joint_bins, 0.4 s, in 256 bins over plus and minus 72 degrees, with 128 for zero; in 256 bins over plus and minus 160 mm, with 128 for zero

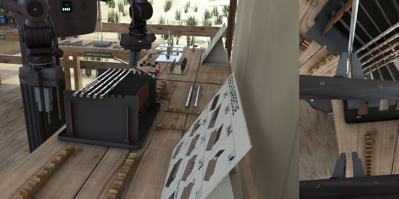R joints 114 75 -130 137 -74 -9 34, 305 -280 142, 0 0 -100, 92 40 0, 12. L joints 114 30 -117 125 -70 23 -23, 315 116 199, -24 8 -97, -41 -91 3, 7. Torso joints 784. Base. Camera 1006 -745 457, -54 77 -34, 81 58 2

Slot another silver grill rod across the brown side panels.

128 128 128 128 128 128 128 28 127 95 130 106 127 132 93 0 128 128 128 128
